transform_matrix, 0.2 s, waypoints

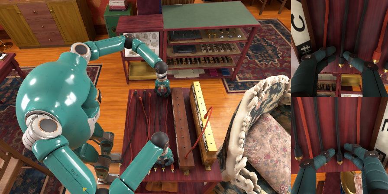R 495 -218 18, 6 0 -100, 100 7 6, 20, tips 0 -19 145, 12 18 146, -12 18 147. L 508 235 18, 5 2 -100, -100 5 -5, 17, tips 0 18 146, 12 -17 147, -12 -16 147. Base. Camera 474 -530 888, -7 65 -76, 100 4 -6
right matrix: -0.072 0.995 0.063 0.495 0.997 0.072 -0.004 -0.218 -0.008 0.063 -0.998 0.018; gripper: 0.020; thumb: 0.000 -0.019 0.145; index: 0.012 0.018 0.146; middle: -0.012 0.018 0.147
left matrix: -0.050 -0.998 0.046 0.508 -0.999 0.051 0.016 0.235 -0.018 -0.045 -0.999 0.018; gripper: 0.017; thumb: 0.000 0.018 0.146; index: 0.012 -0.017 0.147; middle: -0.012 -0.016 0.147
base: 0.000 0.000 0.000

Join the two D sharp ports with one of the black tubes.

right matrix: -0.076 0.995 0.063 0.496 0.997 0.076 -0.004 -0.218 -0.008 0.063 -0.998 0.017; thumb: 0.000 -0.020 0.145
left matrix: -0.054 -0.997 0.046 0.508 -0.998 0.055 0.015 0.236 -0.018 -0.045 -0.999 0.015; thumb: 0.000 0.018 0.145; index: 0.012 -0.016 0.147
